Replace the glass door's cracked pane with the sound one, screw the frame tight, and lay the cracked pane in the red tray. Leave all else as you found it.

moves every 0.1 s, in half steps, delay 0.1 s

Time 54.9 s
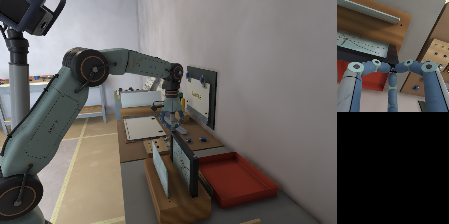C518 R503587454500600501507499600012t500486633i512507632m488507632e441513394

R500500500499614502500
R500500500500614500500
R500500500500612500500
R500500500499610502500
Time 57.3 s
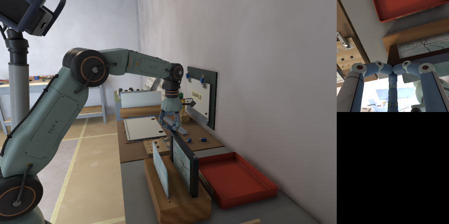C518 R503586454500600501458500409003t500491632i508505632m491505633e441513394

R500502500500386500500
R500502500500386500500
R501502498502388501500
R501502498502386501500
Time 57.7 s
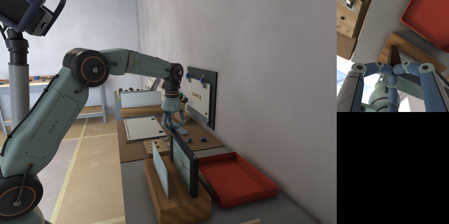C518 R503586454500600500538500408003t500491632i508505632m491505633e441513394

R501502498500386500500
R501502498501388498500
R501502498500386500500
R501502498500388500500
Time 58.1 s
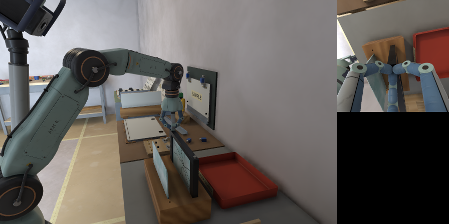C518 R503586455500600501594500467003t500491633i508504632m491505633e441513394

R501502498500386500500
R501502498500388500500
R501502498500388500500
R501502498502388501500
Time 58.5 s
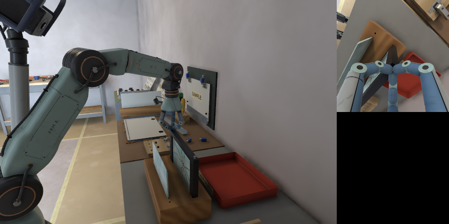C518 R503586454500600500588500547003t500491633i508505633m492505633e441513394

R501502498502386501500
R503502499500386500500
R503502499501386498500
R500502500501386498500
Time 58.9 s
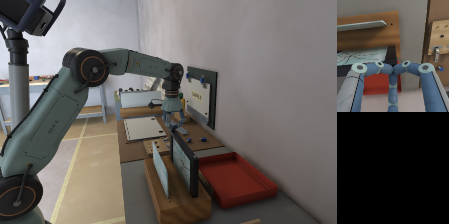C518 R503586454500600501524500597003t500491633i508505633m492505633e441513394

R500502500500388500500
R500502500500388500500
R502502501500386500500
R500502500500386500500
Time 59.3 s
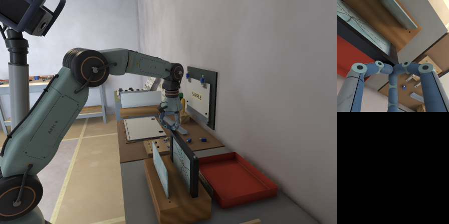C518 R503586454500600501444499583003t500491633i508505633m491505633e441513394

R500502500501390498500
R500502500501390498500
R500502500500388500500t500504497i495497496m505497496
R500502500500388500500t500501499i498499499m502499499
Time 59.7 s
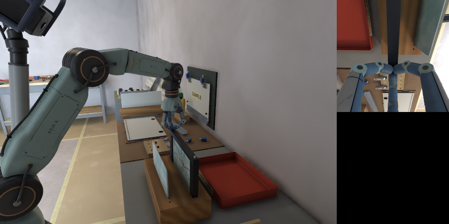C518 R503586454500600500401500513003t500491633i508505633m491505633e441513394

R500502500502396501500t500499500i501501500m499501500
R500502500500434500500t500497500i503502500m497502500
R500502500500478500500t500495500i504502500m496503500
Rt500496500m497502500
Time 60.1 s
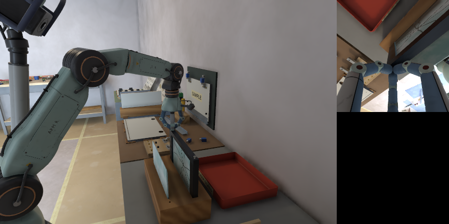C518 R503586454500600500415500447005t500490632i509505632m491506632e441513394

hold
R500500500500508500500
R502500501500546500500
R502500501500588500500
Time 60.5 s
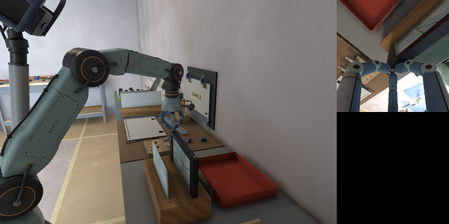C518 R503587454500600500415500447012t500486632i512507632m488508632e441513394

R500500500500608500500
R500500500500612500500
R500500500499612502500
R500500500499612502500
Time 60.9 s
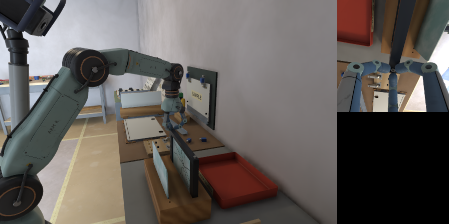C518 R503587454500600501402500517012t500486632i512507632m488508632e441512394

R500500500497612501500
R500500500498612499500
R500500500500610500500
R500500500500612500500
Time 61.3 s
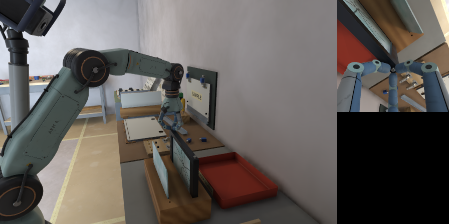C518 R503587454500600500447500585012t500486632i512507632m488508632e441513394

R500500500499612502500
R500500500499614502500
R500500500500612500500
R500500500500612500500
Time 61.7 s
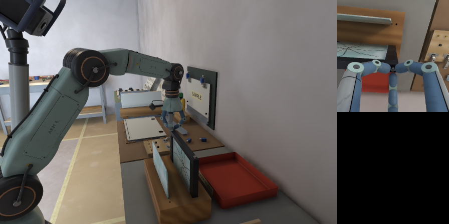C518 R503586454500600500527500596012t500486632i512507632m488508632e441513394

R500500500500610500500
R500500500499612502500
R500500500499610502500
R500500500500610500500
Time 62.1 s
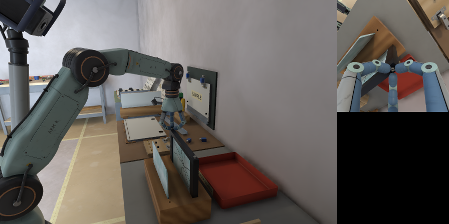C518 R503586454500600501590500544012t500486632i512507632m488508632e441513394

R500500500498612499500
R500500500500614500500
R500500500500614500500
R500500500499612502500
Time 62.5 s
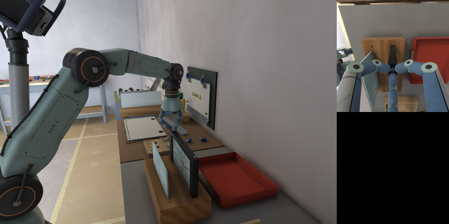C518 R503587454500600501593500463012t500486632i512507632m488508632e441513394

R500500500499610502500
R500500500500612500500
R500500500498612499500
R500500500498610499500t500505500i496498500m504497500
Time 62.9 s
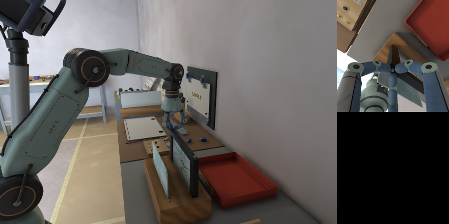C518 R503586454500600501534501406012t500486632i512507632m488508632e441513394

R500500500500610500500
R500500500500604500500t500505500i496498500m504497500
R500500500500564500500t500504500i496497500m504497500
R500502500500524500500t500500499i499500500m501499500
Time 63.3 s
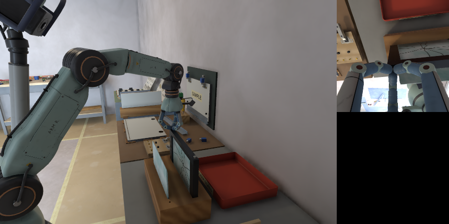C518 R503586454500600501456501410004t500490633i509505633m491505633e441513394

Rt500502498i497498497m503498497
Rt500503497i495498495m505497495
R500502500500490500500t500503498i496498496m505498496
R500502500500452500500
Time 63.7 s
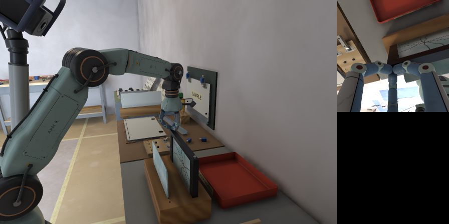C518 R503586454500600501446501416003t500490632i508505632m491505632e441512394

R500502500500412500500t500503498i495497497m505497497
R500502500500394500500t500504498i494497496m506497496
R500502500500388500500
R500502500500388500500t500505497i493496495m507496495
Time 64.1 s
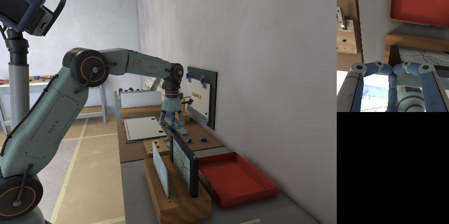C518 R503586454500600501498501400003t500490632i508505632m491505632e441513394

R501502498500388500500
R501502498500388500500
R501502498500386500500
R501502498502386501500
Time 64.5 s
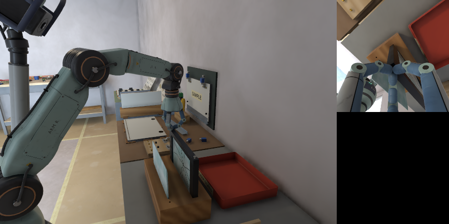C518 R503586454500600500572500431003t500490632i508505632m491505632e441513394

R501502498502388501500
R501502498500390500500
R501502498501388498500
R501502498500386500500
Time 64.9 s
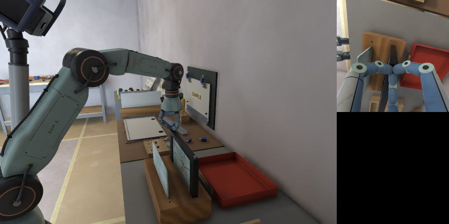C518 R503586454500600500600500507003t500491632i508505632m491505632e441513394

R501502498500388500500
R503502499500390500500
R501502498500388500500
R501502498500388500500
